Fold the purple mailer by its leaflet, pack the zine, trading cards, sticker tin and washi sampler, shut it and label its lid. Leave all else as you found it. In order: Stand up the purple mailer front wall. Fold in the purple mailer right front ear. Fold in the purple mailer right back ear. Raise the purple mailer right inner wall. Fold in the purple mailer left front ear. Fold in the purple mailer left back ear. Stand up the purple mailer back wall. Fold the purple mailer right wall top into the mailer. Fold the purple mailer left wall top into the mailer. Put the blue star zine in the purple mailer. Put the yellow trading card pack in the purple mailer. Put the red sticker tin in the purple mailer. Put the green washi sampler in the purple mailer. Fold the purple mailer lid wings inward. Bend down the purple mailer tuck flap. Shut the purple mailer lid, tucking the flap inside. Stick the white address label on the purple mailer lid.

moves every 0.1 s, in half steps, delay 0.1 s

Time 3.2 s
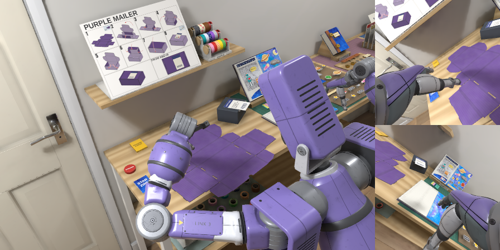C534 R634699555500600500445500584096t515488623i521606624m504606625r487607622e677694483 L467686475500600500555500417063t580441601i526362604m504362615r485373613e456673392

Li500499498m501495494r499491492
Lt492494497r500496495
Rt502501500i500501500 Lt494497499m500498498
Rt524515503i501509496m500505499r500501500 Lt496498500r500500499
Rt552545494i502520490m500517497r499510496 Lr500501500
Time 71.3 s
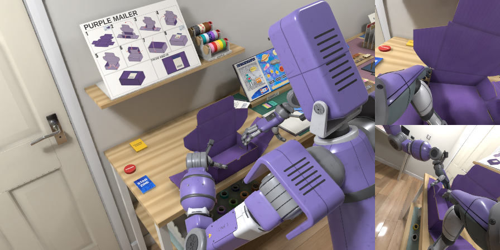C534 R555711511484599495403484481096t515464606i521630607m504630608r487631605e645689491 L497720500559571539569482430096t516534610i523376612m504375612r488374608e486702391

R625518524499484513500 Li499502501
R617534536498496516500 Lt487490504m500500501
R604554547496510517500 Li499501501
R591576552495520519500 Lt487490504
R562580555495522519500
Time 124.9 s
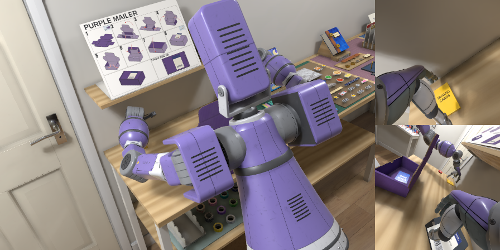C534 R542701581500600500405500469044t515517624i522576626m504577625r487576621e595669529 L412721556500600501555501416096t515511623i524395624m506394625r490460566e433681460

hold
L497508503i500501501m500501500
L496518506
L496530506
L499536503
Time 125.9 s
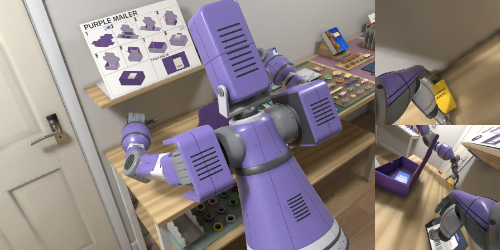C534 R542701581500600500405500469044t515517624i522576626m504577625r487576621e595669529 L411729557499600501555502416096t515511623i524396625m506395625r490460566e435683461

hold
Lt500490501i500507501m500505500
hold
Lt499492501i500506500m500505500
Lt499493500i500504500m500505500
Lt500494500i500504500m500505500
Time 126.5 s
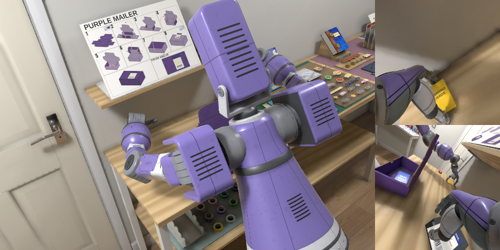C534 R542701581500600500405500469044t515517624i522576626m504577625r487576621e595669529 L411730557499600501555502416085t515501624i524403626m506400625r490460566e435683461

Lt500499500i500501500m500505500
Lm500505500
Lt500491501i500503501m500502500
Lt500482501i500507501m500504500r500500497
Lt501477500i499509501m500506500
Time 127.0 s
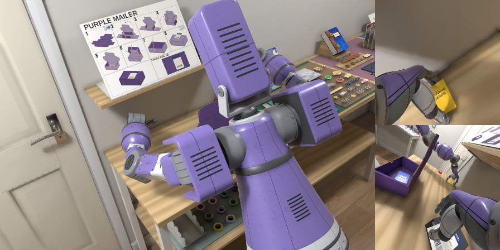C534 R542701581500600500405500469044t515517624i522576626m504577625r487576621e595669529 L411730557499600501555502416080t515501624i524405625m506405625r490460566e435683461

Lm500508500r500500497
Lt501480500i499510501r500500497
Lm500509500
L500496500r500499497
L500488500
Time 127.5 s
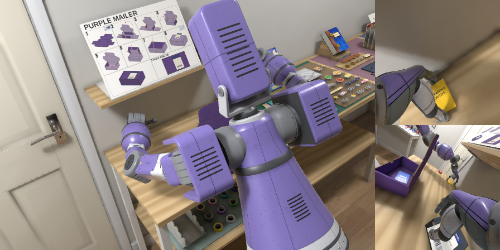C534 R542701581500600500405500469044t515517624i522576626m504577625r487576621e595669529 L411729557499600501555502416078t515498625i524405626m506404625r490460561e435683461

L498476501r500499497
L500464500e487484499
L500452500
L500456500r500499498
hold
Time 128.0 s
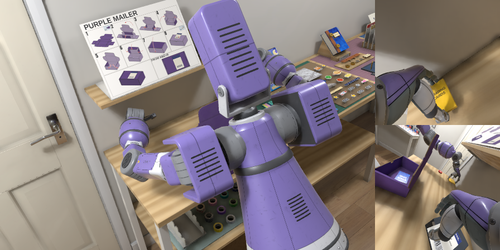C534 R542701581500600500405500469044t515517624i522576626m504577625r487576621e595669529 L411722557499600502555502416078t515498625i524405626m506404625r490458557e433680461

hold
hold
hold
L518494452500520500500
L535488403500540500500
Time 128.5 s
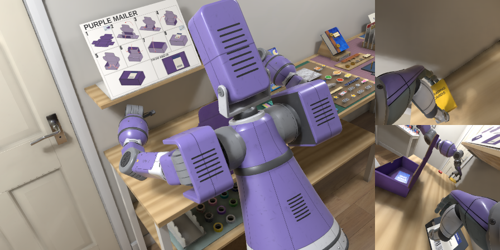C534 R542701581500600500405500469044t515517624i522576626m504577625r487576621e595669529 L412719557499600502553502415078t515498625i524405626m506404625r490457556e433679461

L544478375498548501500
L551466379497550499500e443500383
L556458386497552499500e449482391
L561452388497552499500
L565446393497552499500
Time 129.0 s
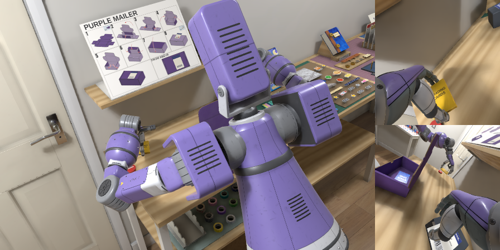C534 R542701581500600500405500469044t515517624i522576626m504577625r487576621e595669529 L425711526499600502512502401078t515498625i524405626m506404625r490457556e419682432

L569444396497554497500
L575442402497556497500
L582444408497558499500
L589450416497558499500
L601454424497562499500
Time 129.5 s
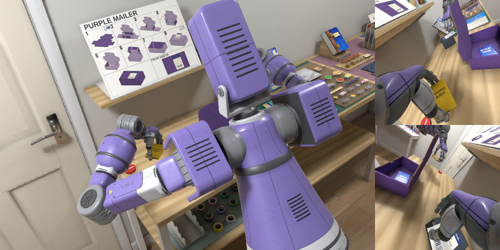C534 R542701581500600500405500469044t515517624i522576626m504577625r487576621e595669529 L444697501499600501464501407078t515498625i524405626m506404625r490457556e412674413

L610464442497560499500
L621478459497560499500
L627496484497552499500
L630512507497544499500
L624530531499530498500
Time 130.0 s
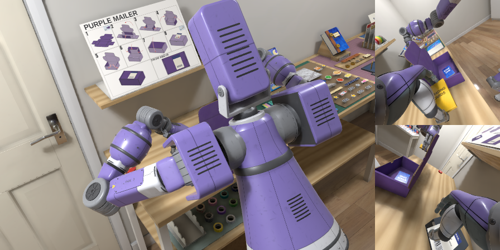C534 R542701581500600500405500469044t515517624i522576626m504577625r487576621e595669529 L475691490499600500423500436078t515498625i524405626m506404625r490457556e413675422

L615542547499516498500
L609548558500504500500
L604554567500494500500
L598558573502484499500
L591562574501478497500
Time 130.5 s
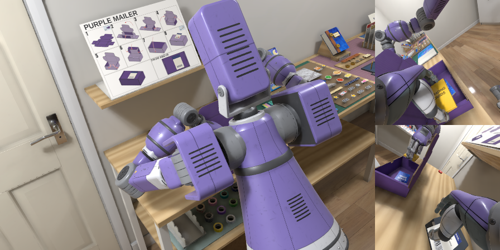C534 R542701581500600500405500469044t515517624i522576626m504577625r487576621e595669529 L504704504499600499418499443078t515498625i524405626m506404625r490457556e430687450

L568584557502480499500
L542606537502486499500
L517586517
L502552506
L496524501
